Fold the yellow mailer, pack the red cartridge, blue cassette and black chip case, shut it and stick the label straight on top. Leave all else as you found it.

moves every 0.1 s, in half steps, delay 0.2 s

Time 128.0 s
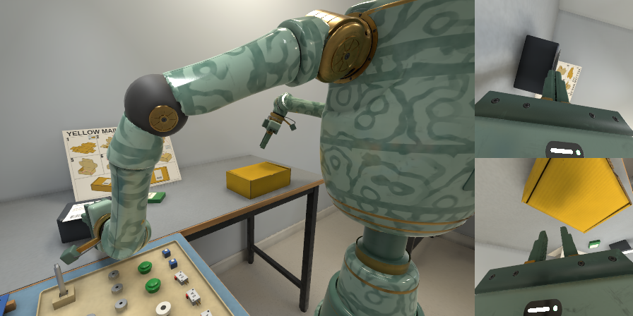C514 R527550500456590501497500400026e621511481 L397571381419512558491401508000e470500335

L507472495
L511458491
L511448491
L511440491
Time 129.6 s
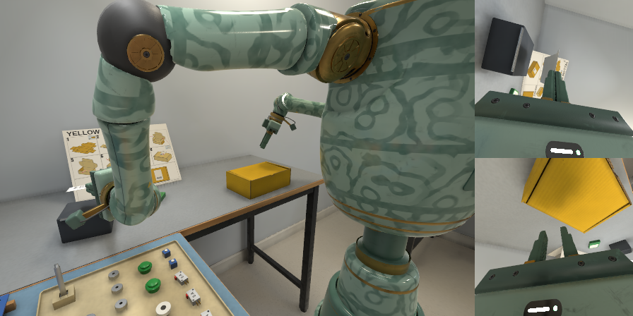C514 R527550499456590501497500400026e621511481 L408549383418505557497400505000e469482326

L592486563509496529500
L592484563511494529500
L596484566511496529500e506574545
L596486566509496529500e509574549
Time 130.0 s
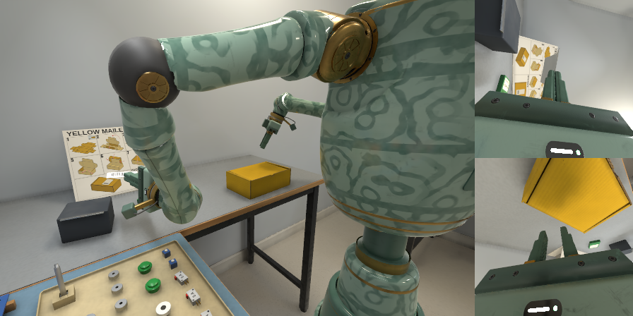C514 R527550500456590501497500400026e621511481 L427546397418484554518402498000e469495333

L594486565509496527500
L594488565508496519500
L592492563505496509500
L590494565502496500500
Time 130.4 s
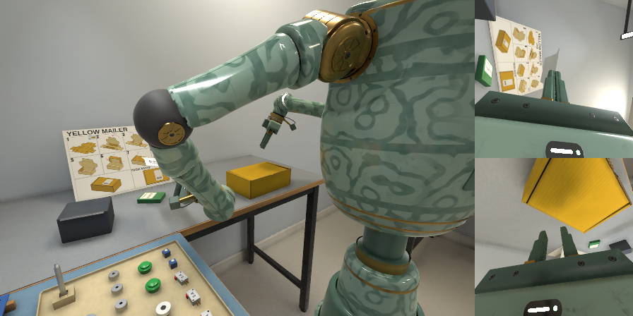C514 R527550500456590501497500400026e621511481 L448544411421464550537408492000e472511343

L588494567499496494500e525552557
L588496569497496490500e528550561
L588498569499496488500e538554562
L588500567499496488500e548556565
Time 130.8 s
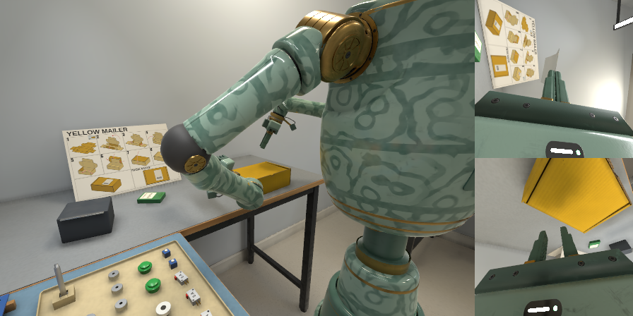C514 R527550500456590501497500400026e621511481 L468543426419465546536407493000e478523354

L588502567497496488500
L588508567495496485500
L588514565496496483500
L588518565494496481500
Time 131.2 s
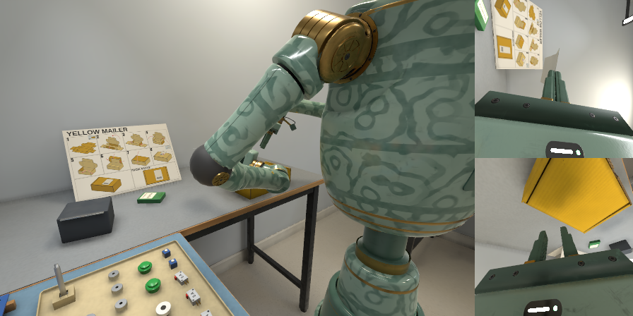C514 R527550500456590501497500400026e621511481 L487543441414474543527404496000e491535369

L588520567494496479500
L588522567494498479500
L590524565494498481500
L588524565494496481500
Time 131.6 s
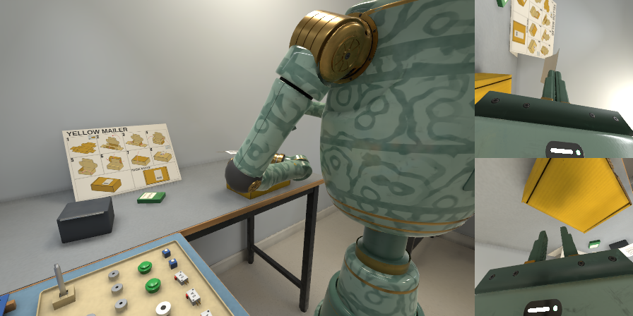C514 R527550500456590501497500400026e621511481 L506548456409489540513401501000e511544383

L586522563494496481500
L573518551496498483500e575488553
L553514537497500488500
L526508521499500492500
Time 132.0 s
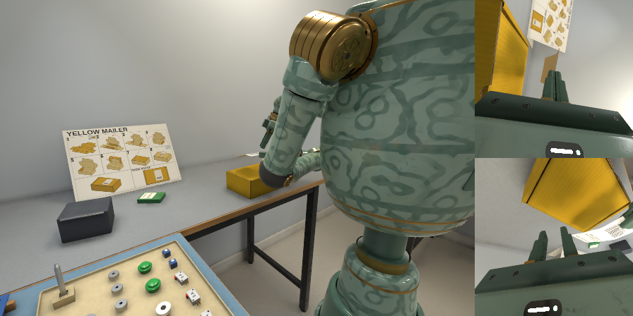C514 R527550500456590501497500400026e621511481 L525553470407503537499400506000e532544396

hold
hold
L500500500500502500500
R500500498 L500502500
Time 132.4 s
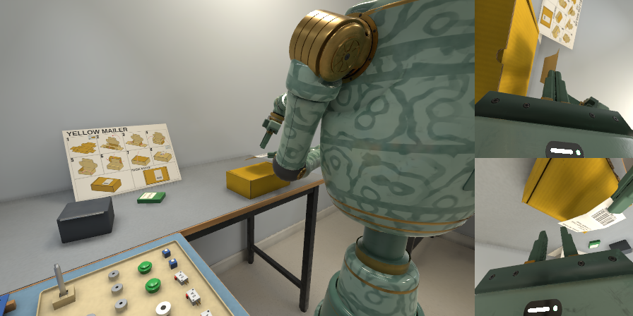C514 R527550500456590501497500400026e621511481 L530554473407508537494400507000e535543399

R493504491 L498512496500502500500
R482510482500502500500 L499526492
R472516475 L499538492500504500500
R467522469502502500500 L499546492
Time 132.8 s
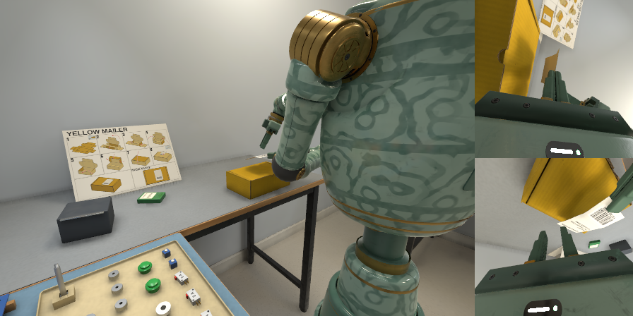C514 R526551498456590501496500400026e619511480 L530557473408508538495400507000e535543398

R465526468502504500500 L499544494500502500500
R467528471 L500536498
R472534475 L500520500
R478538480 L500506500
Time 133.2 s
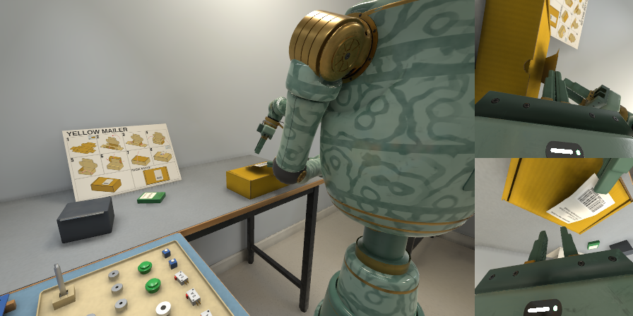C514 R519556492456590503494500400026e613513476 L530566472408507540495400507000e536544397

R481540484
R485540487
R491534491
R496526498
